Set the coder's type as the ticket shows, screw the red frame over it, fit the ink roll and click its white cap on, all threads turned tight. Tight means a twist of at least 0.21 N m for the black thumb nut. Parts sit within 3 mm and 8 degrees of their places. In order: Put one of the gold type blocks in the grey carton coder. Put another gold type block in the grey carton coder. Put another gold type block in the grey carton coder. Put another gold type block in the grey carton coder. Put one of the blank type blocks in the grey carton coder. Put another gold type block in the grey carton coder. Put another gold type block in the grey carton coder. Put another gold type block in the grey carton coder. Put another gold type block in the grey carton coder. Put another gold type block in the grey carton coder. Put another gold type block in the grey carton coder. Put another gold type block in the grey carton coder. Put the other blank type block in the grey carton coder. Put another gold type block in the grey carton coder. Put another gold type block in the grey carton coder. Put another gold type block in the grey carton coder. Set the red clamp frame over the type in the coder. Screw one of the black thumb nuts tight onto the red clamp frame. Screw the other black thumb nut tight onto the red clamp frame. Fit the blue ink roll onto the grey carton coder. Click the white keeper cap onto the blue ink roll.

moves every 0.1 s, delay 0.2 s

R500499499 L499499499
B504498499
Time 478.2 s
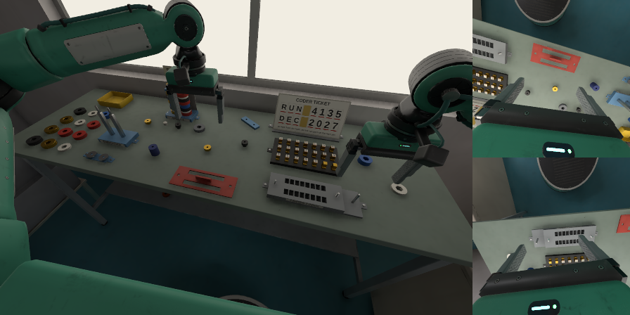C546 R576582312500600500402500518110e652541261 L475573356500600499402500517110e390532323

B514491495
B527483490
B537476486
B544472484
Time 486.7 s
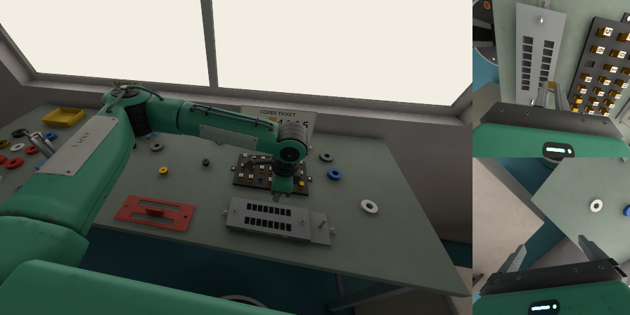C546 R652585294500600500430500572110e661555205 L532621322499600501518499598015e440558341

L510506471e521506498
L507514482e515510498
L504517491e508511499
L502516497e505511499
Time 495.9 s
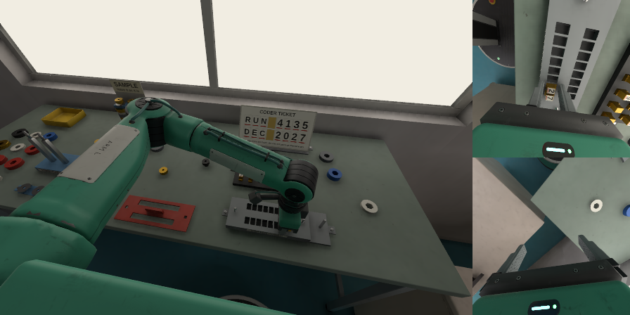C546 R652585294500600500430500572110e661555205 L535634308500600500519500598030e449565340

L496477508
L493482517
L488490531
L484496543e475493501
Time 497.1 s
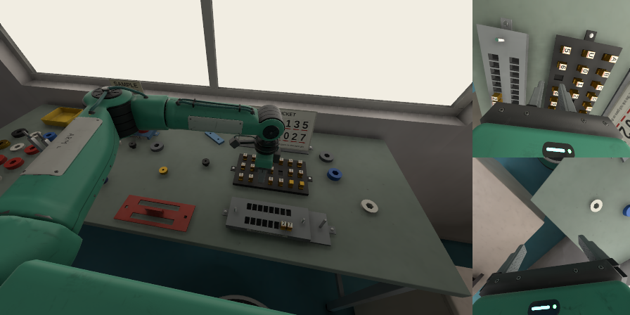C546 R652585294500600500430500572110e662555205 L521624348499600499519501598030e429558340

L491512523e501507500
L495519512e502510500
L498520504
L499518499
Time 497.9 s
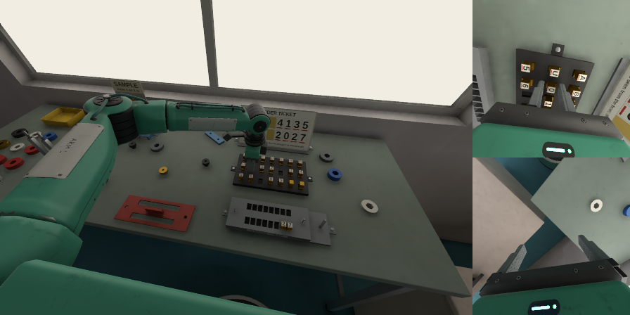C546 R652585294500600500430500572110e662555205 L515634365499600500518500598030e427563340

hold
L499500499500500499479
hold
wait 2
L499497499
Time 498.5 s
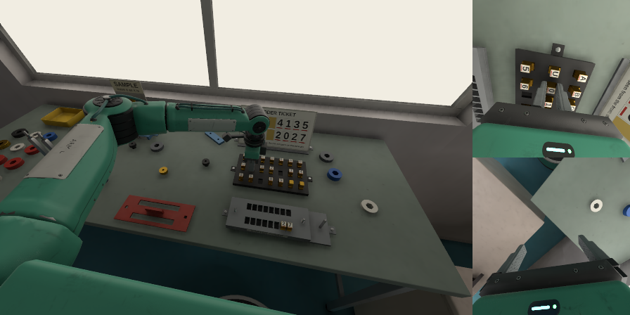C546 R652585294500600500430500572110e661555205 L515634365500600500518500598020e427563340

L499487499500500500494
L499477499
L501473493
L502475485
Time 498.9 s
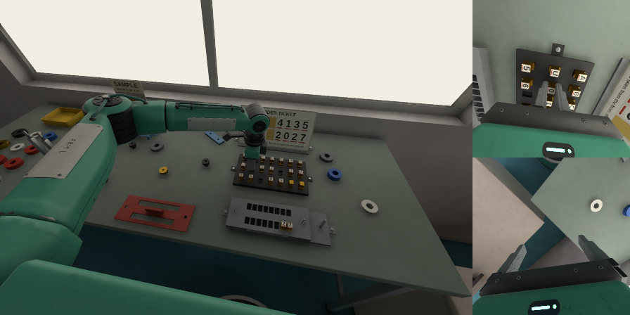C546 R652585294500600500430500572110e662555205 L515632365500600500518500598015e427562340

L505483473e502488501
L508491462e505492501
L510496455
L511498452
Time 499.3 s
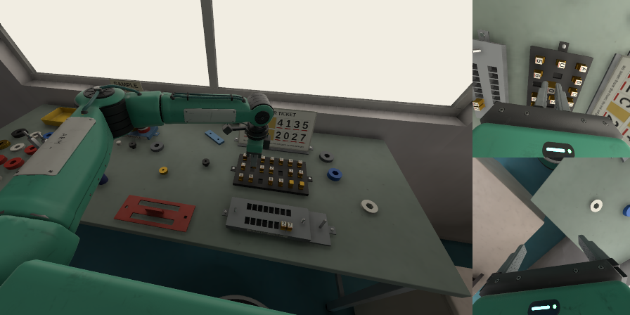C546 R652585294500600500430500572110e662555205 L517623359500600500518500598015e426557340

L511498450
L510497450
L510498450e518499502
L510498451e521498501
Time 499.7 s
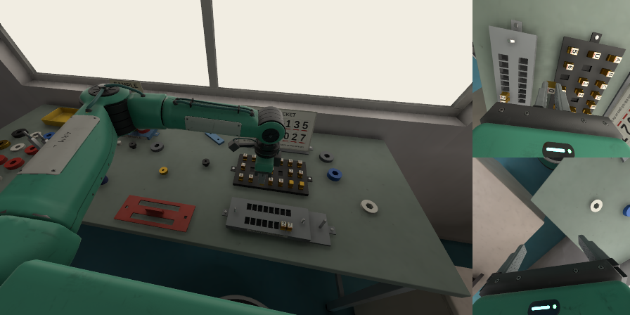C546 R652585294500600500430500572110e662555205 L521622341500600500518500598015e430557340

L510498454e521499501
L509500460
L507507470
L505514481
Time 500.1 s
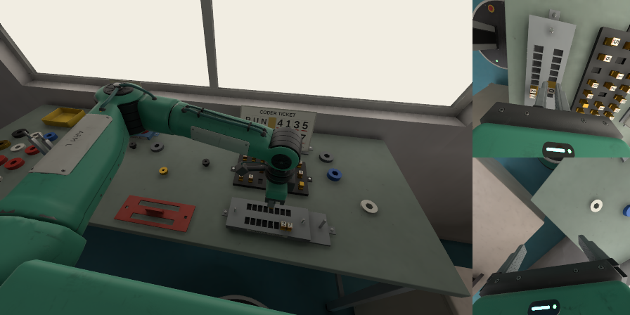C546 R652586294500600500430500572110e661555205 L527621317499600501518500598015e438556341

L503517491
L502516497
L501510499
hold
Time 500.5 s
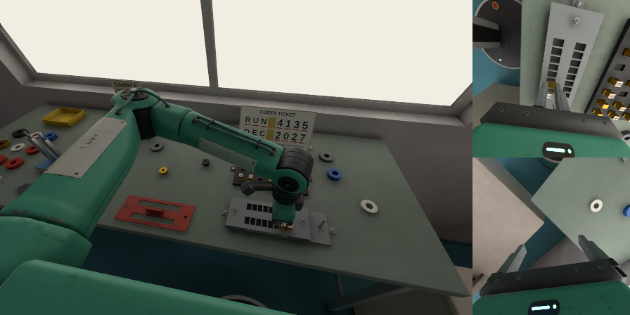C546 R652586294500600500430500572110e661555205 L530627308499600500518500598015e444560341

hold
hold
hold
L498501500
L498502500
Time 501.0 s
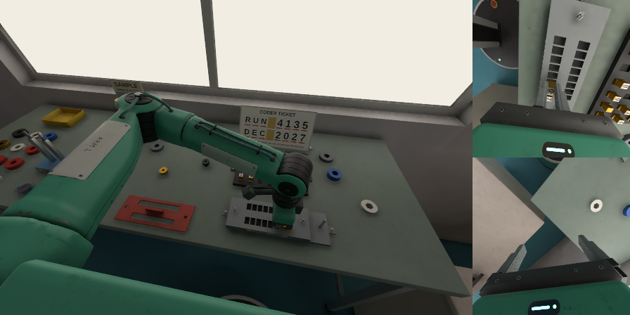C546 R652585294500600500430500572110e661555205 L530630308499600500518500598015e445562341

L499503499
L499503499
L499503499
L499504499
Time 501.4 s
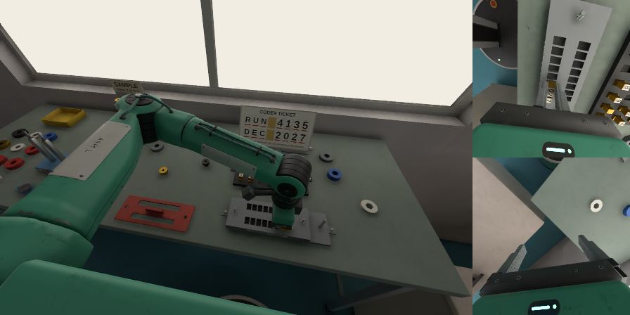C546 R652585294500600500430500572110e661555205 L530631308499600500518500598015e445562341

L499504499
L499503499
L499503499
L499502499
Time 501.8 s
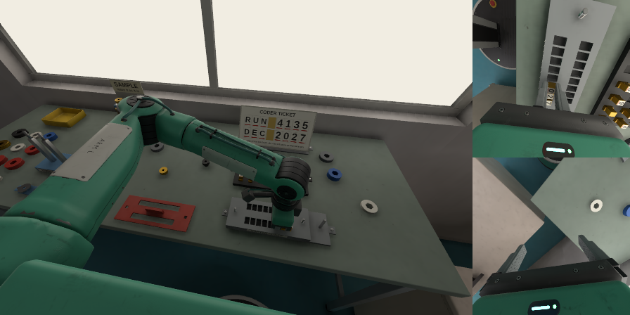C546 R652586294500600500430500572110e661555205 L530633308499600500518500598015e445564340

L499501499
hold
hold
hold
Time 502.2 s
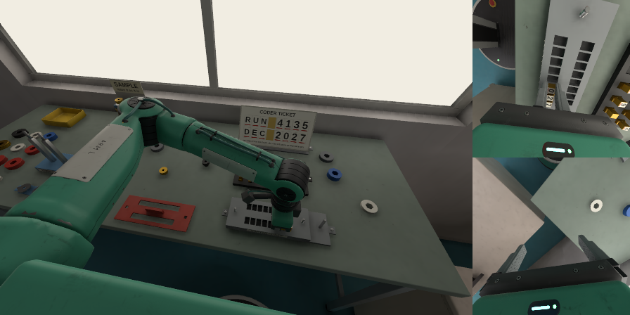C546 R652585294500600500430500572110e661555205 L530634308499600500518500598015e445564340

L499499499500501500515
hold
hold
hold
L499492500
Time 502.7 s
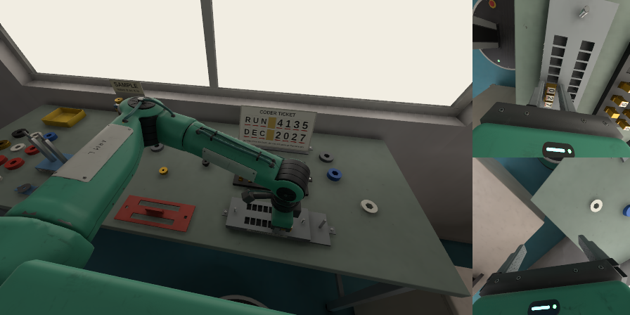C546 R652585294500600500430500572110e661555205 L530634308499600500519500598030e445564340

L499481501
L499476506
L499480515
L501487529e491491501
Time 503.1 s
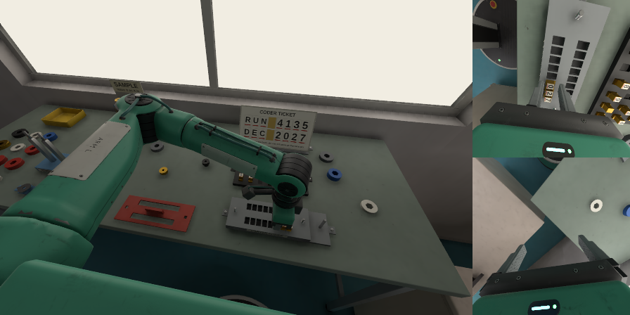C546 R652586294500600500430500572110e661555205 L530630309499600500519500598030e445562340

L501494543e493495500
L502498551e494498500
L502499554e497499500
L501499554e499500500
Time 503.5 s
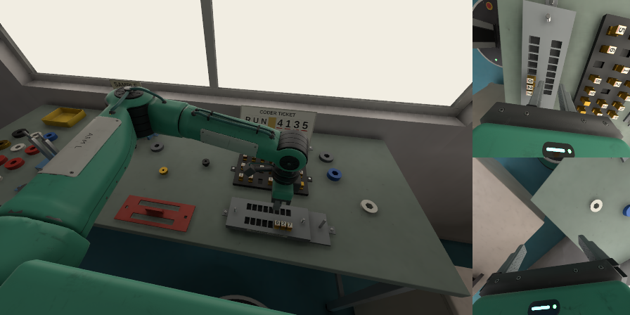C546 R652585294500600500430500572110e661555205 L531624321499600500519500598030e441558341

L501499554501499500500e502501500
L502499551e507501500
L502501546e510502500
L501506535
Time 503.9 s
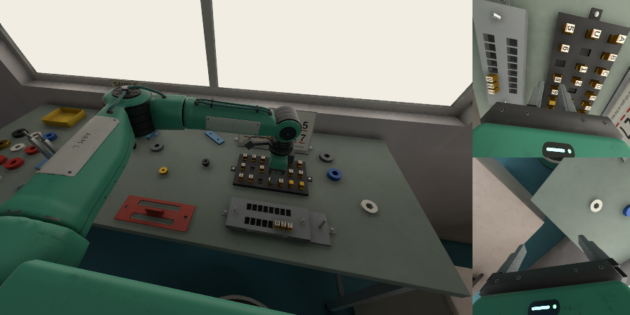C546 R652585294500600500430500572110e662555205 L532624348499600499518501598030e440558341

L500515521
L500520509
L499521502
L499516499
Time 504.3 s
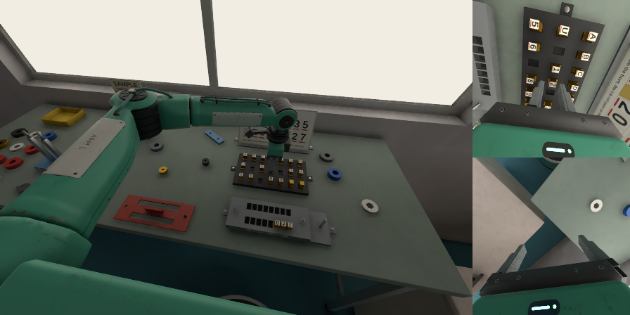C546 R652585294500600500430500572110e661555205 L533627361499600499518501598030e443560341

hold
hold
hold
hold
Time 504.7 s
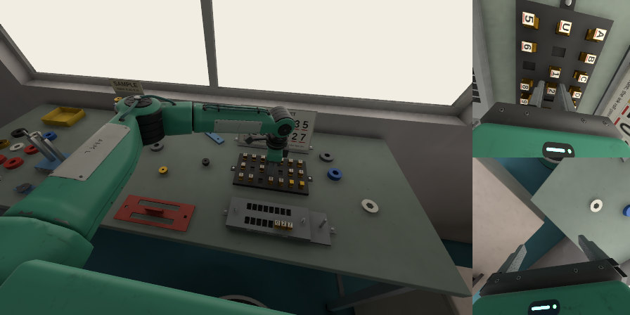C546 R652585294500600500430500572110e661555205 L533634362499600500518500598030e444564340

L499499500
L499500501500500499479
hold
L499499500500500500500
L499499499
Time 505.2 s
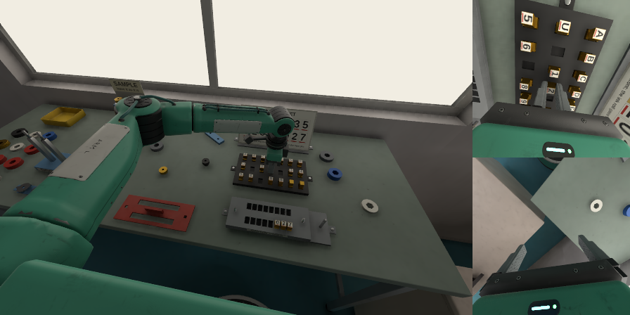C546 R652585294500600500430500572110e661555205 L533634362500600500518500598016e444564340

L499497499
L499486499500500500494
L499475498
L497472491e498483501
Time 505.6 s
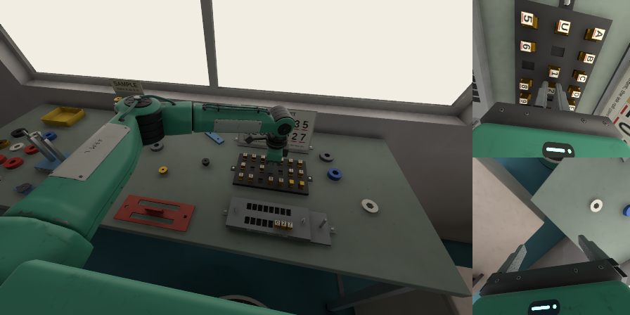C546 R652585294500600500430500572110e661555205 L533633362499600500518500598015e444564340

Re500498501 L496475482
L494483468
L492492455
L491498449
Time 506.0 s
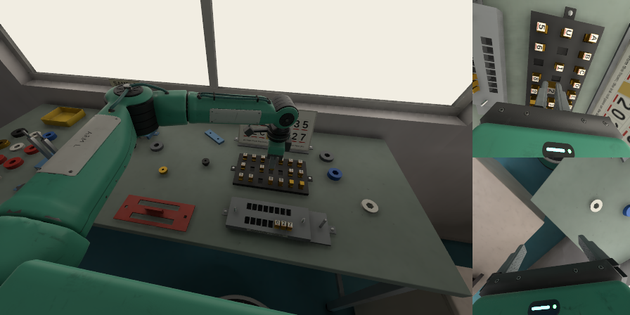C546 R652585294500600500430500572110e661556205 L532622357500600500518500598015e442557341

L491497447
L490497446
L490498446e498498500
L491498448
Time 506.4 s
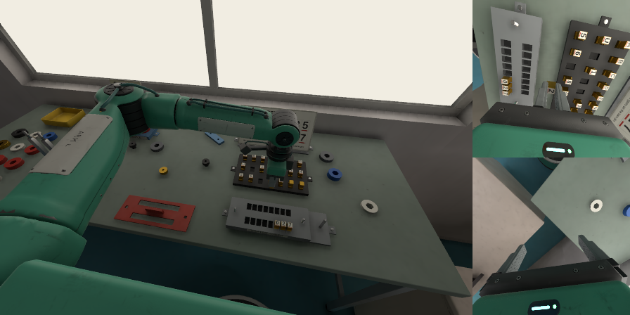C546 R652585294500600500430500572110e661555205 L529621335500600501518499598015e437556341

L492499452
L495506463
L497514476
L500518488
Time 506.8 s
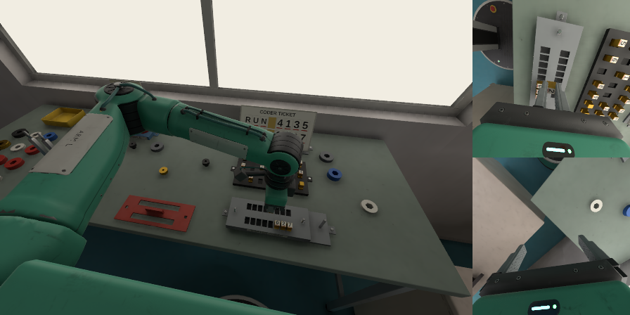C546 R652585294500600500430500572110e662555205 L525622314499600501518499598015e437556341

L501517496
L501510498
L500503499
hold
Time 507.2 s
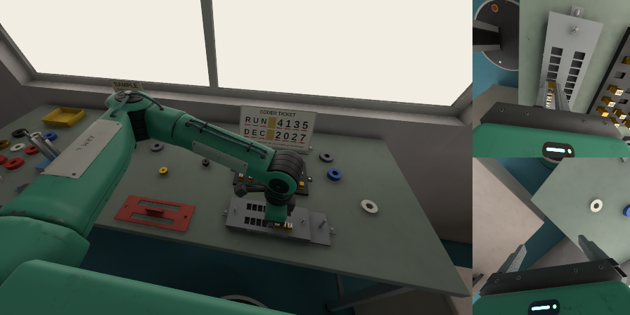C546 R652585294500600500430500572110e661555205 L526629309499600500518500598015e440561341

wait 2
L498500499
L498501499500500499500
L499503499
L499503499
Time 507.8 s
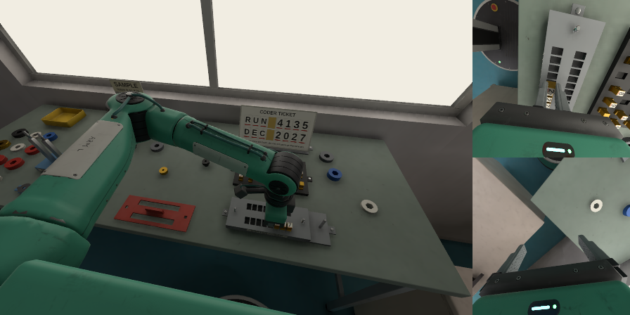C546 R652585294500600500430500572110e661555205 L526630309499600500518500598015e440562341

L499503499
L499504499
L499504499
L499503500
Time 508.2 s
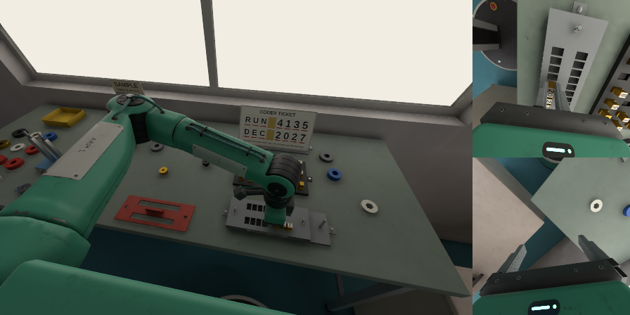C546 R652585294500600500430500572110e661555205 L526632309500600500518500598015e440563341

L499503500
L499503499
L499502499
hold
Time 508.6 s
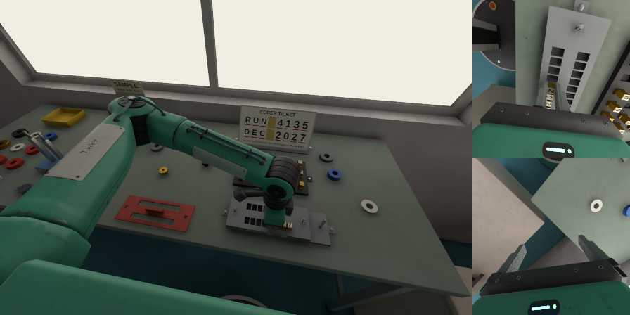C546 R652585294500600500430500572110e661555205 L526633309500600500518500598015e440564341

hold
hold
L499499499500500500515
hold
hold
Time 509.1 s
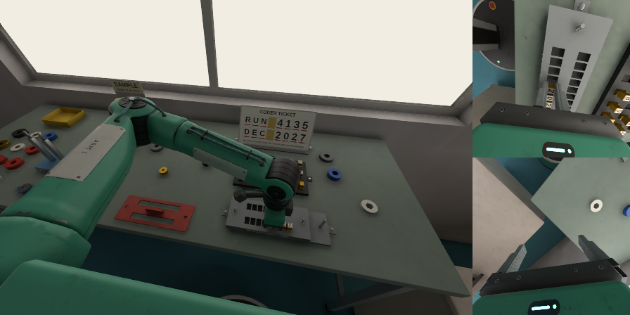C546 R652585294500600500430500572110e661555205 L526634309500600500518500598015e440564341

hold
L499492500e502494500
L499481500e500485501
L503476505e500486501
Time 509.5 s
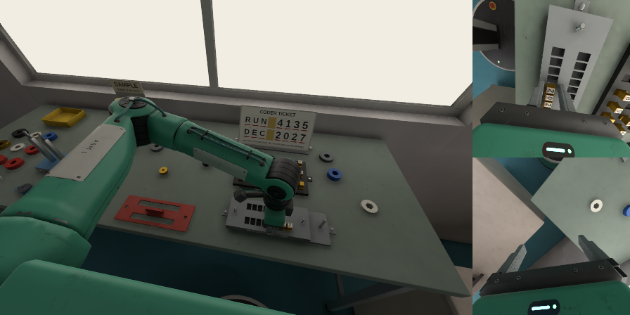C546 R652585294500600500430500572110e661555205 L526634309500600500518500598030e440564341

L508480514e505489500
L515488526
L522494538
L526497544
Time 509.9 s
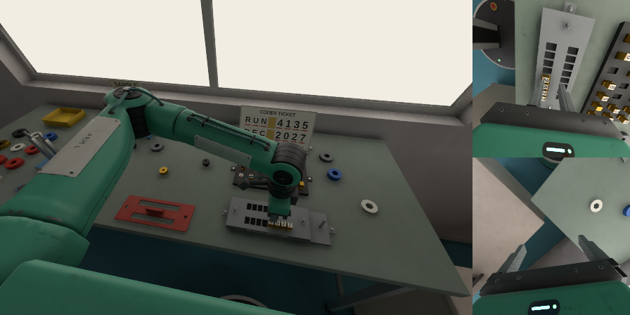C546 R652585294500600500430500572110e662555205 L529625314500600500518500598030e440558341

L528499546
L527499545501500500500
L525500541e527502497
Re500499501 L519506532e522503497
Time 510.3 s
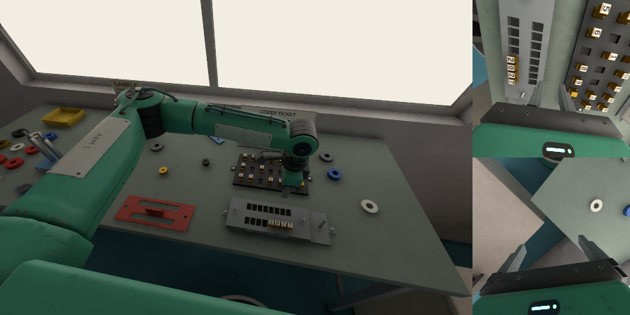C546 R652585294500600500430500572110e661555205 L540624333500600499518501598030e447559340

L511516519
L504522509
L501520503
L499516499
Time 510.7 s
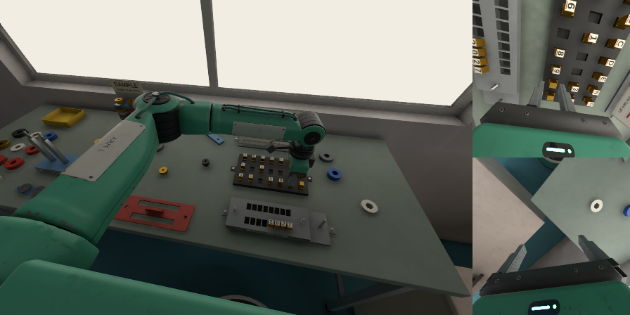C546 R652585294500600500430500572110e661555205 L548629345499600499518501598030e455561339

L499507499
L499501499500500500500
L499499499
hold
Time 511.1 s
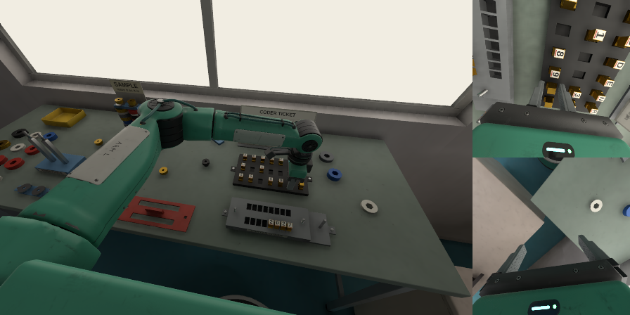C546 R652585294500600500430500572110e661555205 L548635346499600500518500598030e456565339

hold
L500499500
L500499500500500500479
hold
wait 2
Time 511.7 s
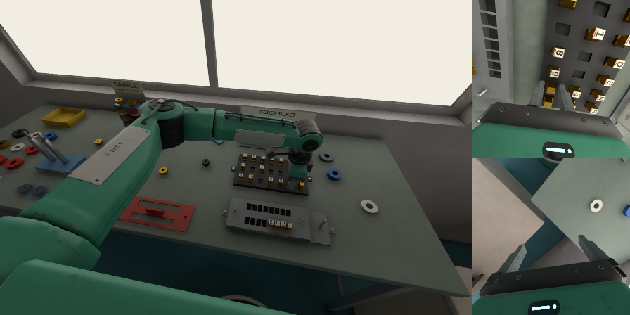C546 R652585294500600500430500572110e661555205 L548635346499600500518500598018e457565339

L499493500
L499483500500500500494
L497475497
L493473492e494482502
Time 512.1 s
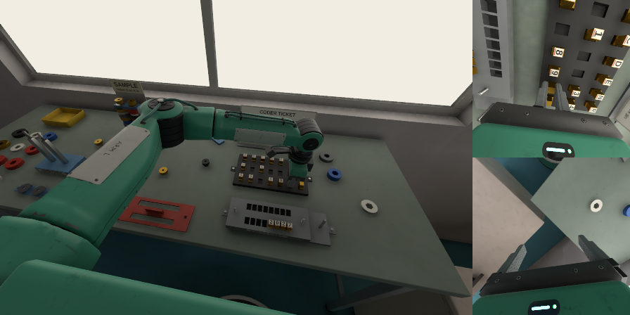C546 R652585294500600500430500572110e661555205 L548633346499600500518501598015e457565339

Re500500502 L487477484e488485502
L480486475e482492503
L474493467500500500500
L470498463
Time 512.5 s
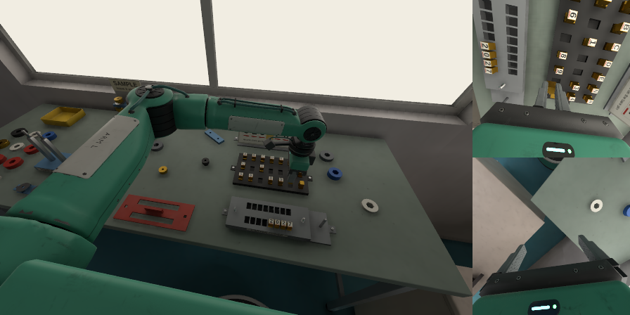C546 R652585294500600500430500572110e661556205 L545622341499600500518500598015e453558340

L469497462
L468497460
L469498461
L472499465e483497500
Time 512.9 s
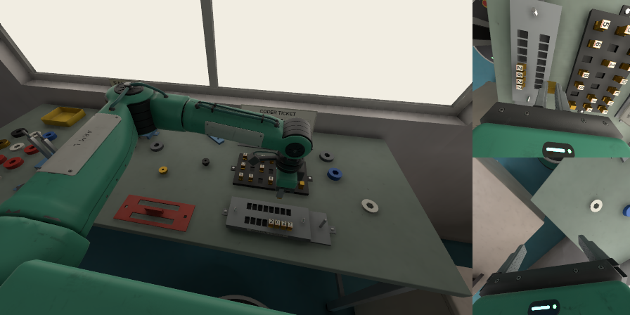C546 R652585294500600500430500572110e661555205 L532621325499600500518500598015e443556341

L478504472
L487511480
L494516488
L499517495
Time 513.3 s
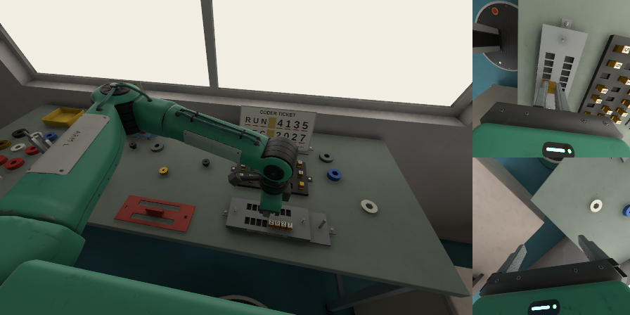C546 R652585294500600500430500572110e662555205 L522623312499600500518500598015e435556341

L500513499
L500506499
hold
hold
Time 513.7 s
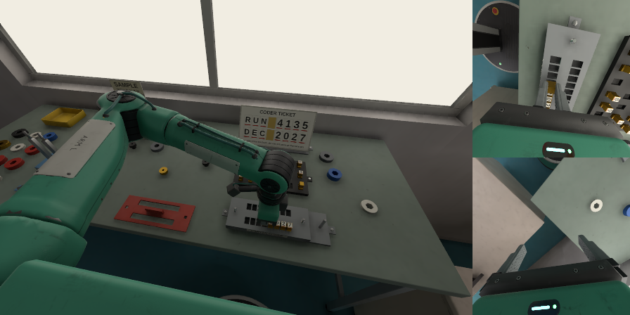C546 R652586294500600500430500572110e661555205 L521630310499600500518500598015e435561341

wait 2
L499501500
L499502499
L499503499
L499503499
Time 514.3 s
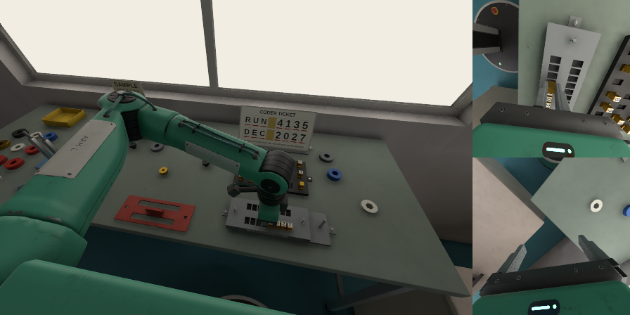C546 R652585294500600500430500572110e661555205 L521630310499600500518500598015e436561341

L499503499
L499504499
L499504499
L499503499
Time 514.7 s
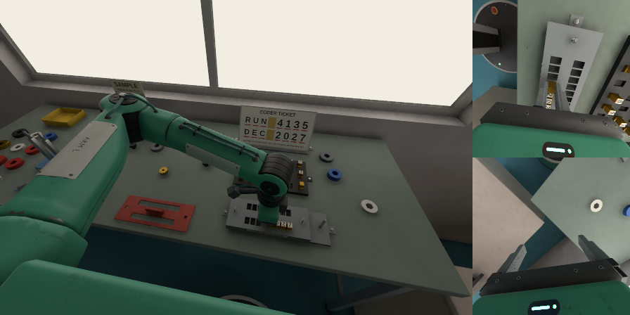C546 R652585294500600500430500572110e661555205 L521631310499600500518500598015e436562341

L499503499
L499503499
hold
hold
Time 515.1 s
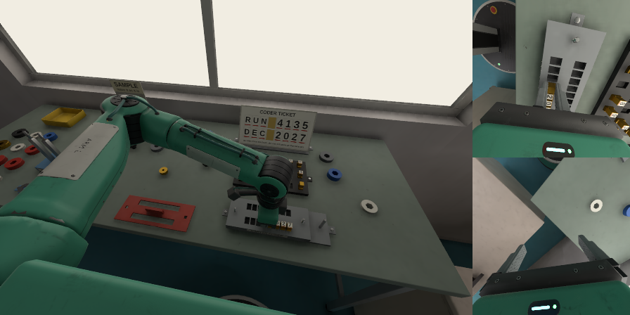C546 R652585294500600500430500572110e661555205 L521634310499600500518500598015e436563341

hold
L499499499500500500515
hold
hold
hold
